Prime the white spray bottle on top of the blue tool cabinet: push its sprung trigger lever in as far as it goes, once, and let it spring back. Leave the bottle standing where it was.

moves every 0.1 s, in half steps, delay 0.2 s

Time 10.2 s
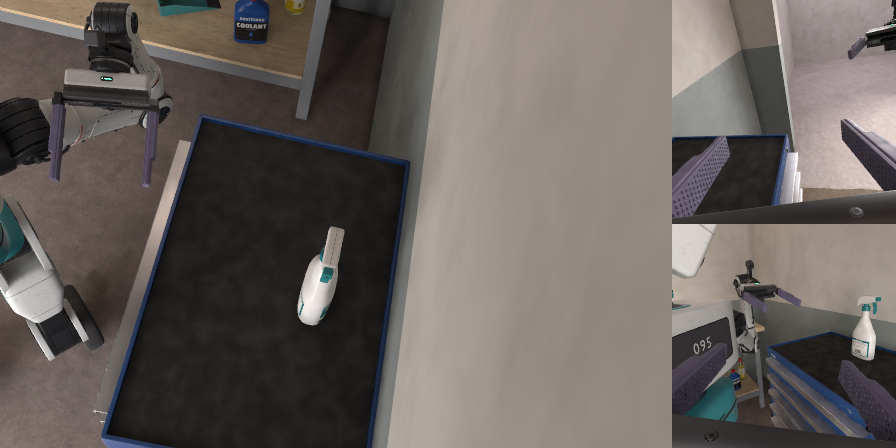C563 R383763313562507579576519438128e306820286 L445762390502529404400500498128e449816468

hold
L510500497503496501500
L525500492506488503500
L544498488511482507500
L558498484516476507500
L563498481518470508500
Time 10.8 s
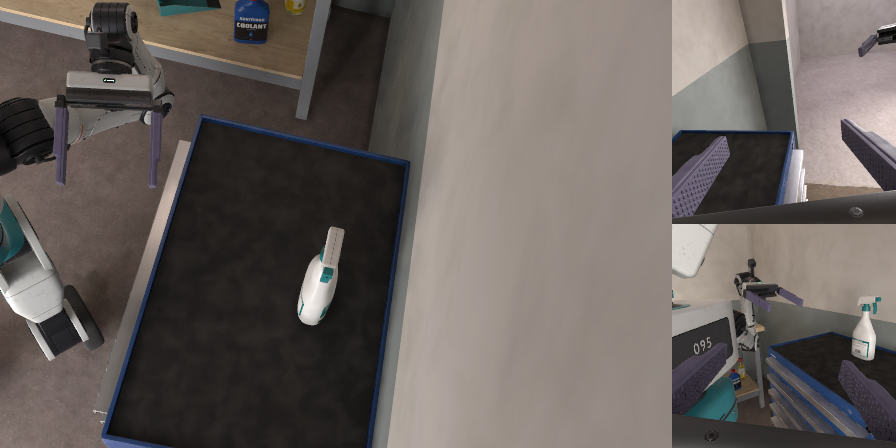C563 R383763313562507579576519438128e306819286 L449762389507532406400498492128e450814469

L566498482517468509500
L567496484517470509500
L565496485517470509497
L564498483518470508500
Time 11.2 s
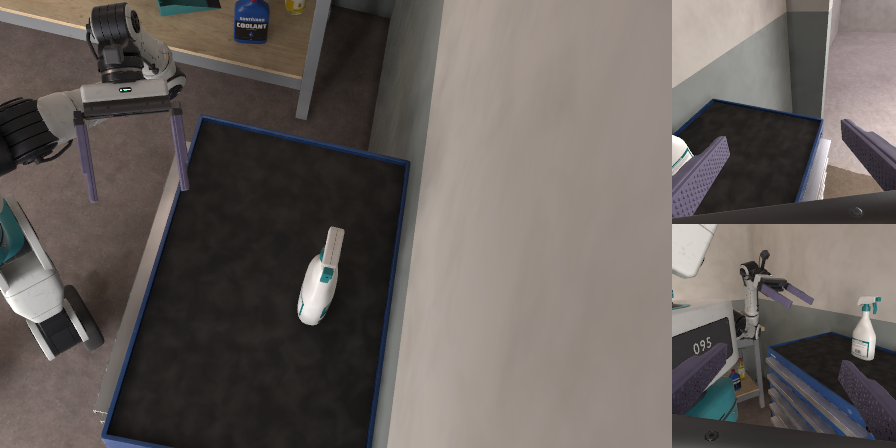C563 R383763313562507578576519438128e306820286 L463761385523545414405494471128e456801473

L565498485518470508496
L565496485517470509500
L564496486517468509500
L564496486518468508500
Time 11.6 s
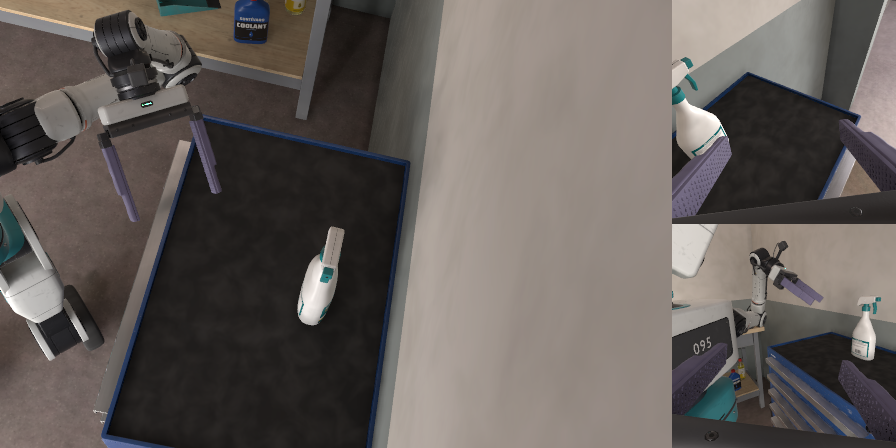C563 R383763313562507578576519438128e306820286 L479761381539560430415493447124e466781469

L564496486518470508500
L562498487518470508500
L562498487518470508500
L562496487518470508500
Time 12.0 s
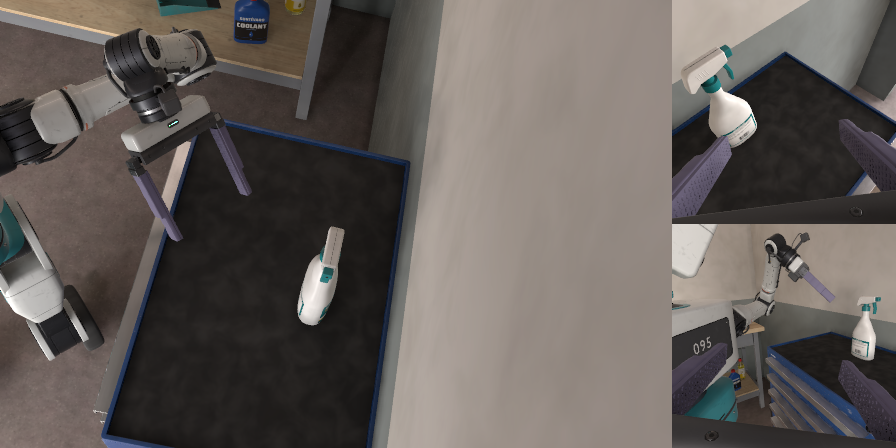C563 R383763313562507578576519438128e306820286 L493760378548572450430497428124e473767460

L560494488517470509497
L559496486516470507500e509442453
L559496486517472506500e502438457
L558492489517472506500e499438454
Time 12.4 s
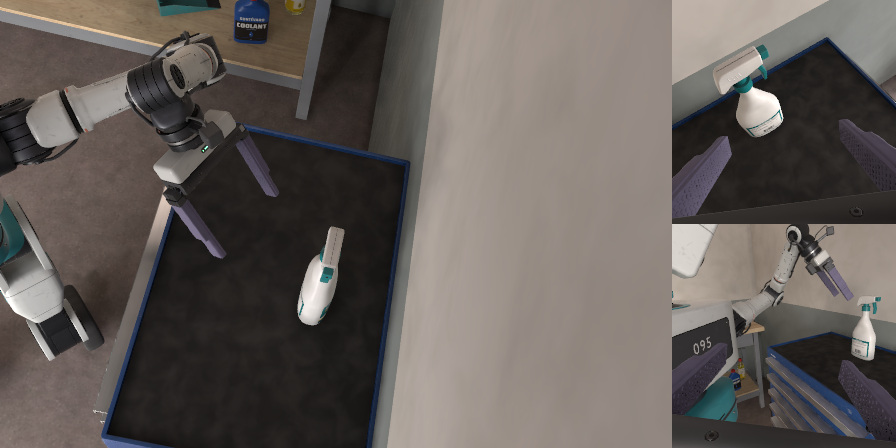C563 R383763313562507578576519438128e306819286 L506759375551581472448503414124e477755449

L558494489518470508500e494436450
L558494489518470508500e490434443
L557492487516472507500e486434436
L548492488515476505500e483444440
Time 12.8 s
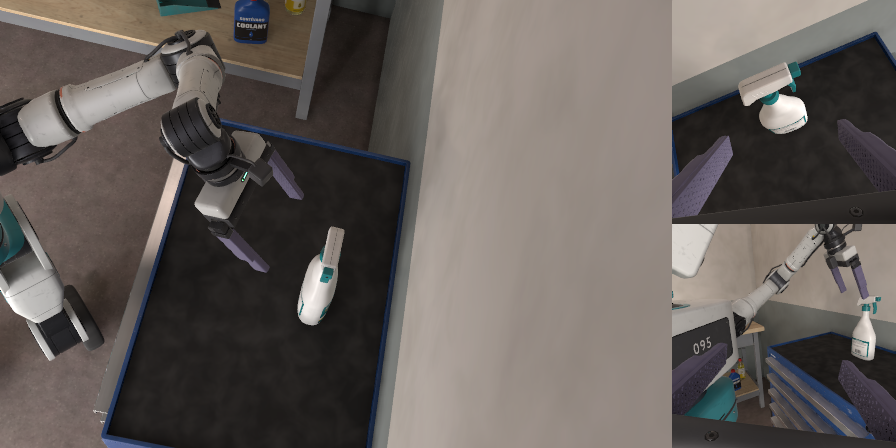C563 R383763313562507578576519438128e306820286 L518758373549587493466512407121e477744440

L537494492511482503500e484456449
L523496496505490501500e489474469
hold
L502500499500500500500
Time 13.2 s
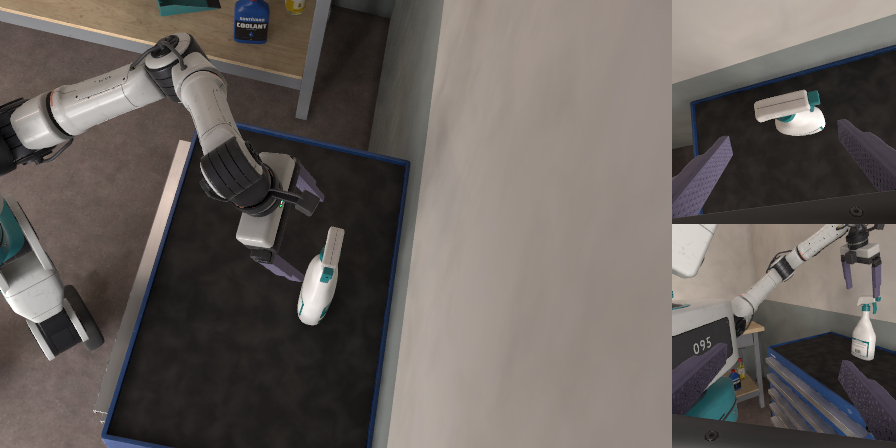C563 R383764313562507578576520438128e306820286 L528757371545589511482521404121e473731426

hold
hold
L505514497
L512536497e497500511
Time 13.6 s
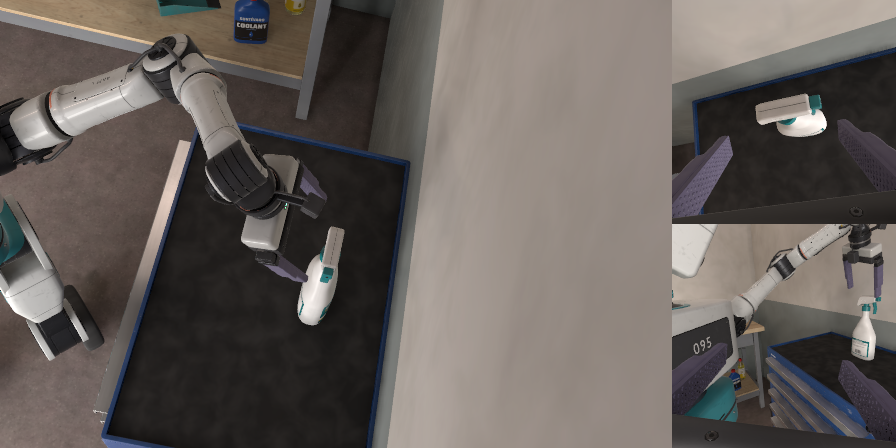C563 R383763313562507578576519438128e306819286 L528757370545589511482521404121e473731425

L523558500e497500518
L533566504499500498493
L535570507
L535568507500500500481
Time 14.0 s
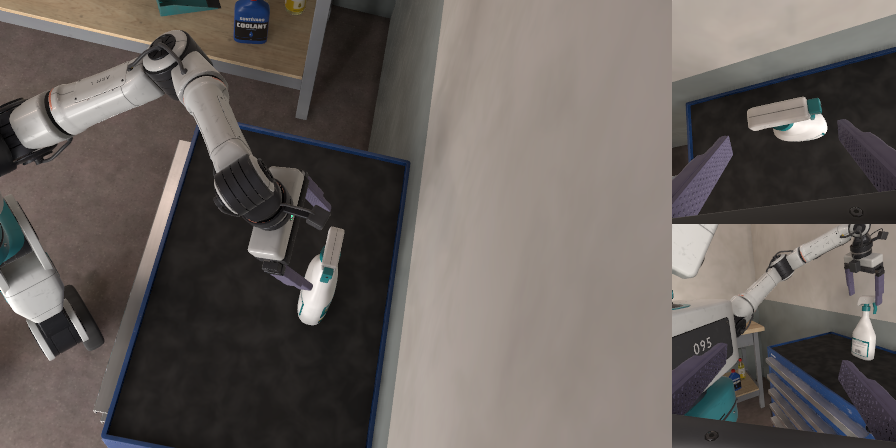C563 R383763313562507579576519438128e306820285 L532766370545589511482521404121e473731427

L526554505
L519538505
L511520503
hold
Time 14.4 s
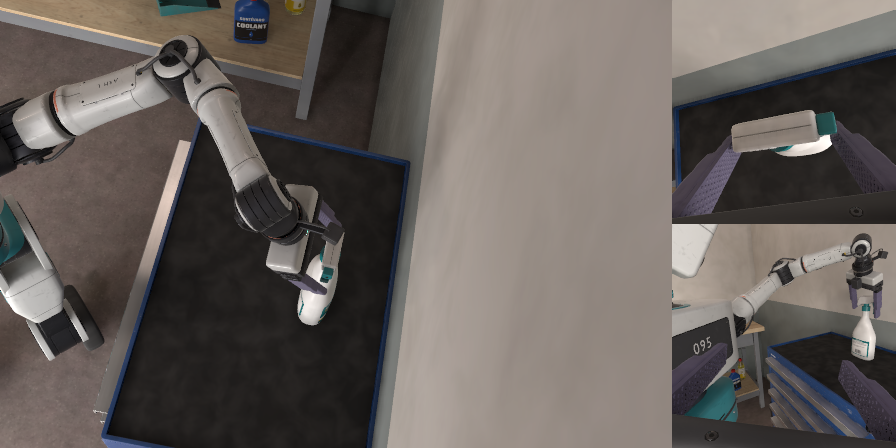C563 R383763313562507578576519438128e306819286 L538779372545589511482521404102e476736430

L500502500
L500500500500500500488
hold
hold
hold
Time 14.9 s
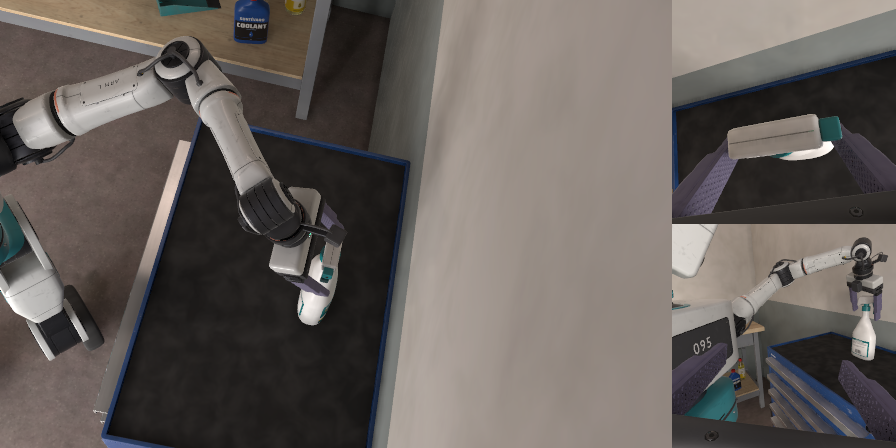C563 R383763313562507579576519438128e306819286 L539781372545588511482521404102e476737430

L500500500500500500493
L501500502
L499500503502500499490
L500500504504500500490
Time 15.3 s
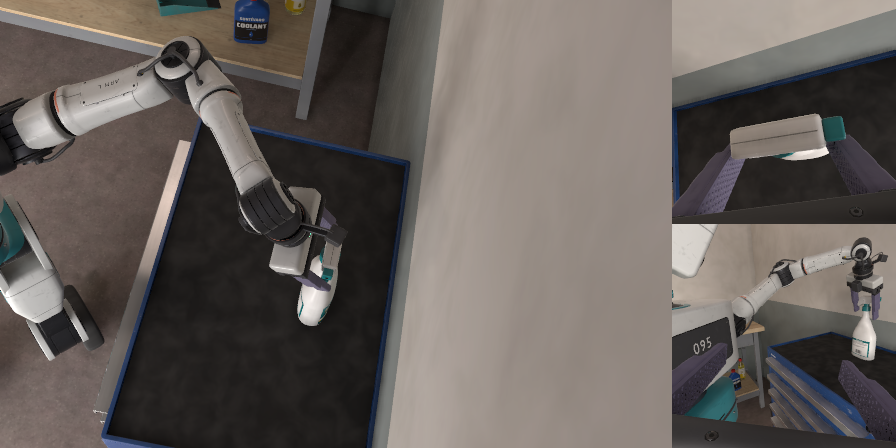C563 R383763313562507579576519438128e306819286 L539781372545588511482521404085e476737430

L500502504504500500490
L501502506504500500500
L501502506504500500490
hold
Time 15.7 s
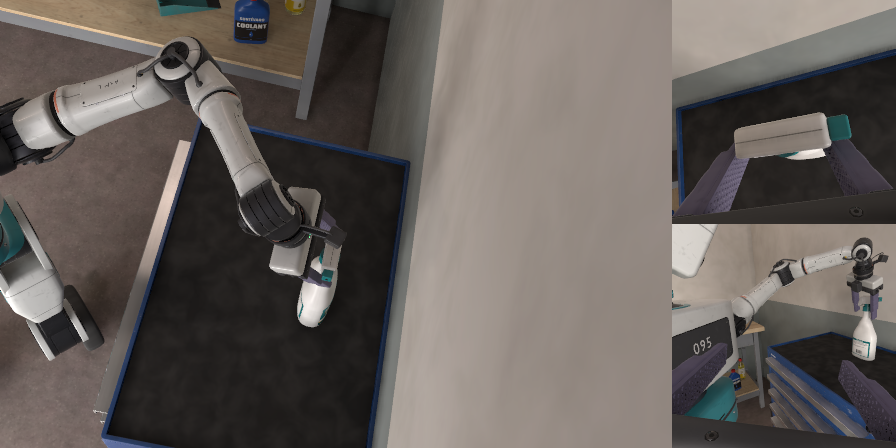C563 R383763313562507579576519438128e306819286 L540781373546588513482524404077e476737430

hold
L502500503
hold
hold
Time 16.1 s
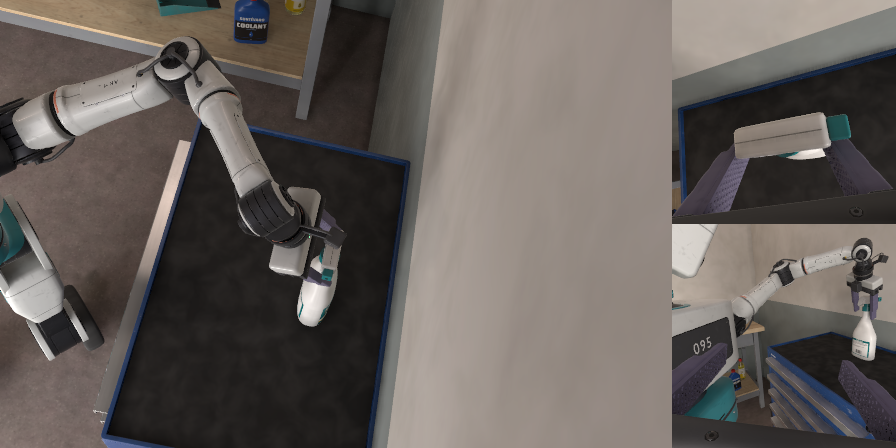C563 R383763313562507579576519438128e306819286 L540781373546588514482525405077e476737430

hold
L500500500502500499508
L499500498502500499510
L498500497500500500503
L498500497498500501507
L500500496497500499500
L499500494496500500500
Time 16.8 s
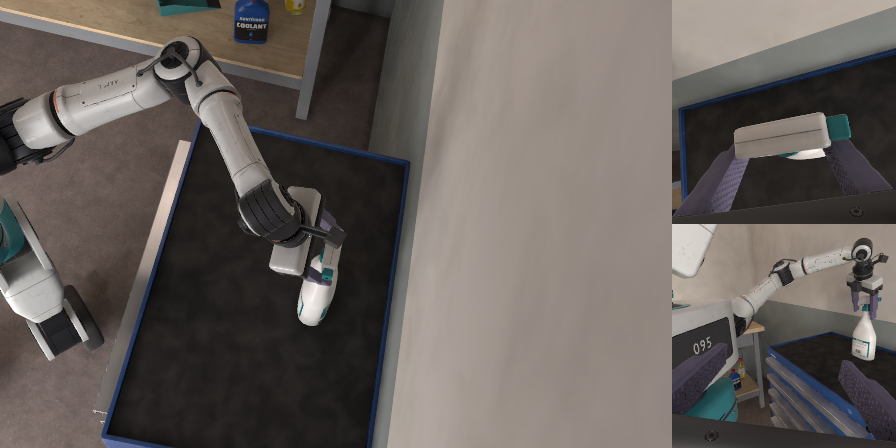C563 R383763313562507579576519438128e306819286 L540781373546588514482524405084e476737430

L499500494497500502507
L500500496498500501525
L500500500
hold
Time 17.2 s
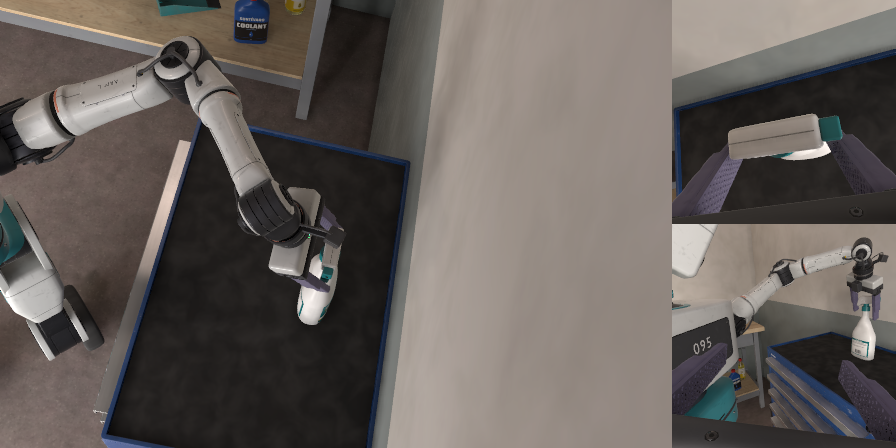C563 R383763313562507579576519438128e306819286 L539781372545588512482523404101e476737430

hold
L497498499500500500518
L490482499499502498500
L479464496498502497500
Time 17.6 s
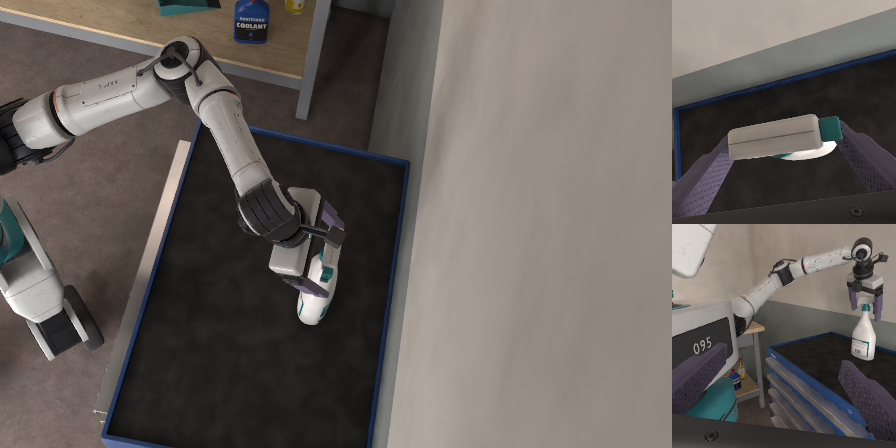C563 R383763313562507579576519438128e306819286 L539781372545588512482522404110e476737430

L464444494498500497500e490484503
L449432493500500496500
L437432495500502493500e476466510
L430438500499502494500e467458515
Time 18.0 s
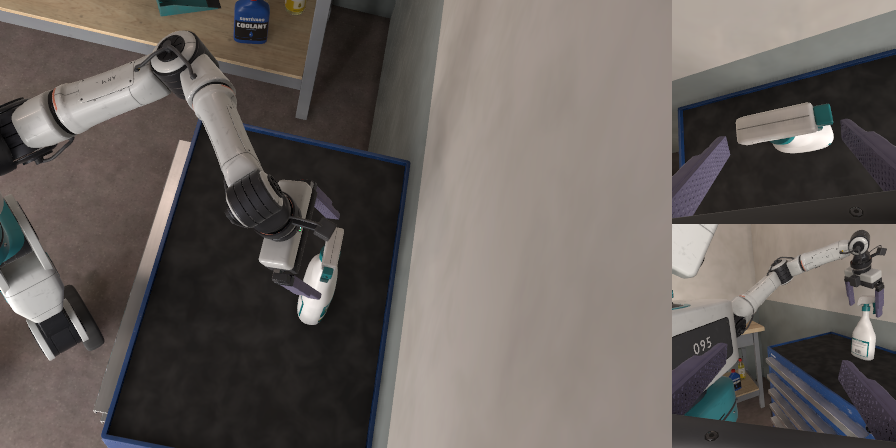C563 R383763313562507579576519438128e306819286 L535774371547587511482522404128e475735431

L425446503499502494500e462454518
L424454505500500496500e465460519
L431464506500500496500e471470515
L446476504e470472513
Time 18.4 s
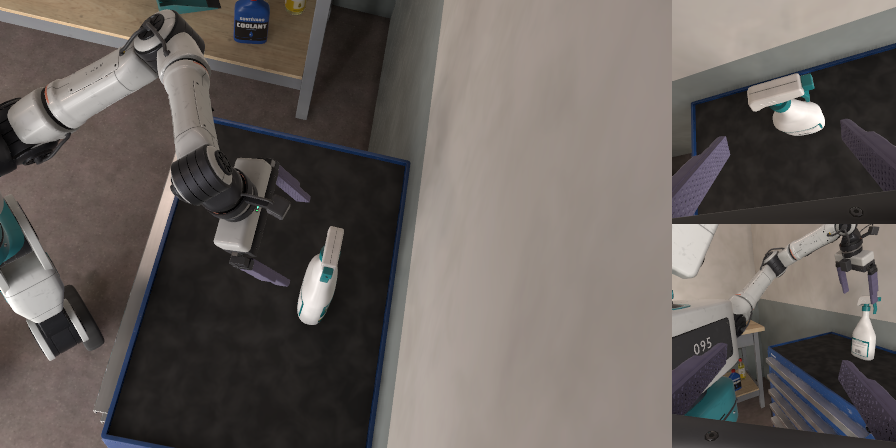C563 R383763313561507579576519439128e306819285 L517758371553584509481522404128e466724435

L472490503e479480508
hold
hold
hold
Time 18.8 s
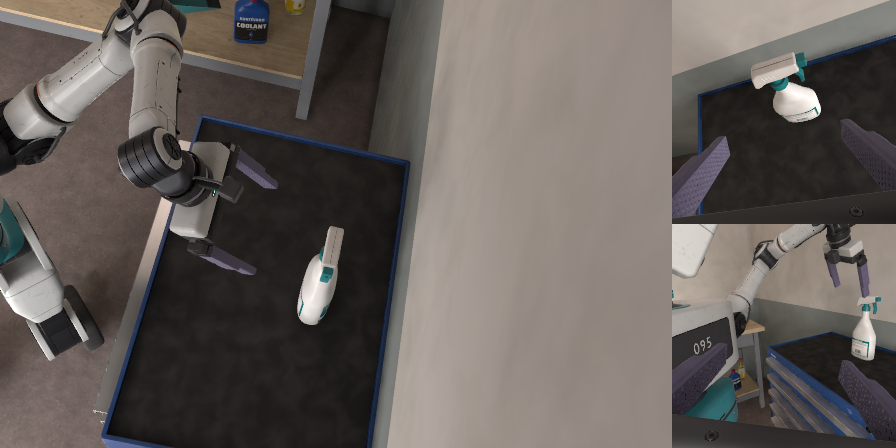C563 R383763313562507579576519438128e306819286 L508754372555583509482522404128e462720437

hold
hold
hold
L500500500
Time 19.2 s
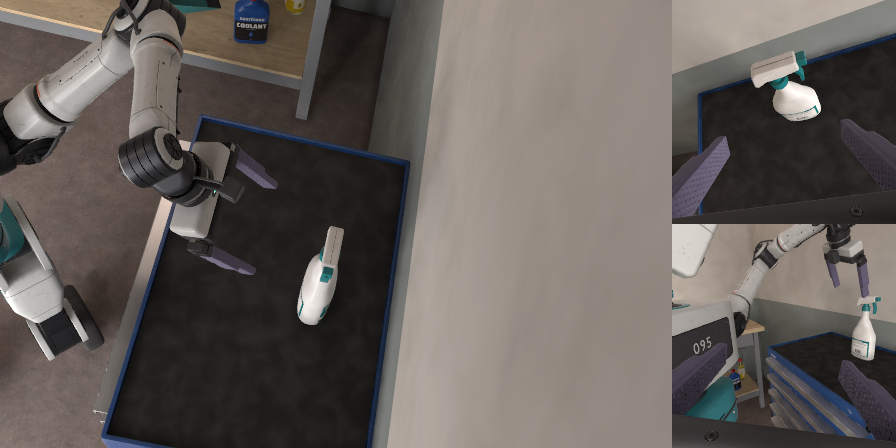C563 R383763313562507579576519438128e306819286 L508754372554584509482522404128e462720437

hold
hold
hold
hold
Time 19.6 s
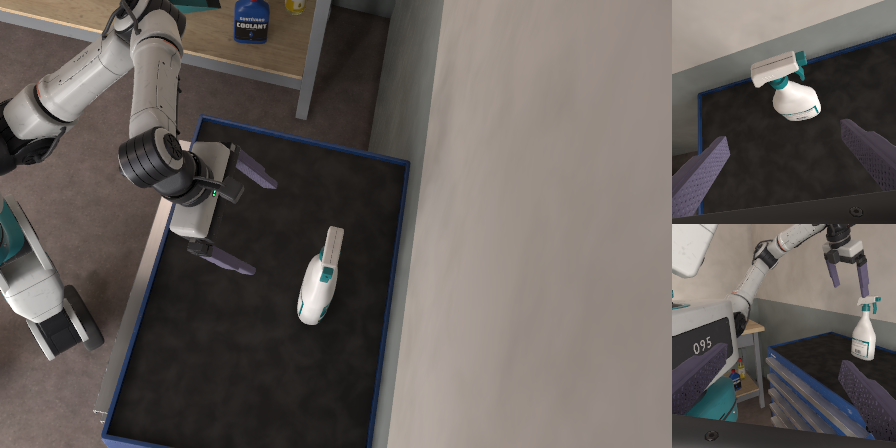C563 R383763313562507579576519438128e306819286 L508754372554584509482522404128e462720437

hold
